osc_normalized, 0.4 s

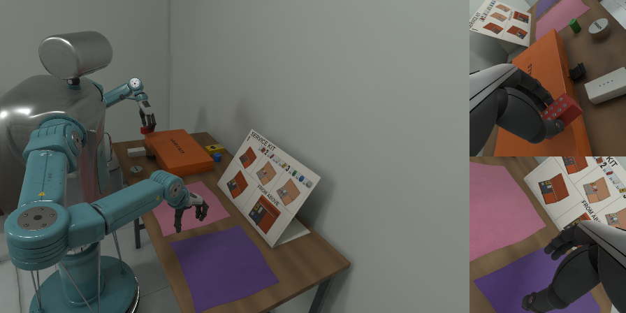R 421 -310 118, 0 0 -100, 82 57 0, 70, tips 15 4 124, 21 89 125, 4 90 125. L 302 445 121, 1 0 -100, -57 82 0, 20, tips 16 -31 124, 21 -65 125, 4 -65 125. Base. Camera 305 -983 730, 30 83 -47, 95 -27 12

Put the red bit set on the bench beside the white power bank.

[0.000, 0.000, 0.000, 0.000, 0.000, 0.000, -0.46, 0.000, 0.000, 0.000, 0.000, 0.000, 0.000, 0.000, 0.000, 0.000, -0.389, -0.015, -0.051, 0.003, -0.006, -0.438, 0.89, 0.000, 0.000, 0.000, 0.000, 0.000, 0.000, 0.000, 0.000, 0.000, 0.000, 0.000, 0.000]
